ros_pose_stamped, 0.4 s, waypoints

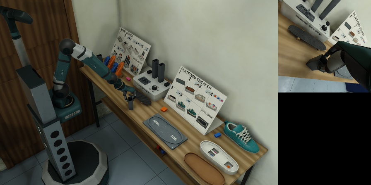R 450 -240 85, -5 -12 -99, 92 -38 0, 16, tips 15 25 125, 15 68 126, 7 44 74. Base. Camera -359 -1395 1370, 46 60 -66, 78 -63 -2
pose: {position: {x: 0.4504, y: -0.2396, z: 0.0845}, orientation: {x: 0.830, y: 0.554, z: -0.055, w: 0.036}}
gripper: {position: 0.0162}
thumb: {thumb_x: 0.0151, thumb_y: 0.0249, thumb_z: 0.1246}
index: {index_x: 0.0148, index_y: 0.0682, index_z: 0.1258}
middle: {middle_x: 0.0067, middle_y: 0.0439, middle_z: 0.0742}
base: {forward: 0.0000, left: 0.0000, turn_left: 0.000}

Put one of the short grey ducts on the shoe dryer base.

pose: {position: {x: 0.4503, y: -0.2393, z: 0.0842}, orientation: {x: 0.857, y: 0.514, z: -0.029, w: 0.020}}
gripper: {position: 0.0008}
thumb: {thumb_x: 0.0150, thumb_y: 0.0295, thumb_z: 0.1234}
index: {index_x: 0.0149, index_y: 0.0639, index_z: 0.1245}
middle: {middle_x: 0.0067, middle_y: 0.0440, middle_z: 0.0710}
base: {forward: 0.0002, left: 0.0000, turn_left: 0.000}
